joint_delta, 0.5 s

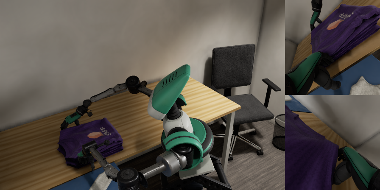R joints -58 132 51 66 143 -25 -40, 728 -313 47, 20 10 -98, 86 45 22, 71, tips 15 4 124, 17 91 125, 4 89 125, -13 90 122, -28 92 108. L joints 103 34 -91 93 90 -54 -4, 569 6 45, -1 6 -100, -47 88 6, 68, tips 15 -4 125, 21 -89 125, 4 -85 125, -12 -89 122, -27 -92 108. Torso joints 145. Base. Camera 298 1257 1209, -3 -86 -50, -100 6 -4

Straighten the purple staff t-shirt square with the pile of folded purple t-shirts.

R507499496517496503506498t500500500i506496500m500500500r500500500l500500500 L500496500497501499499505t500500500i500499500m500489500r500497500l500501501 B500500500
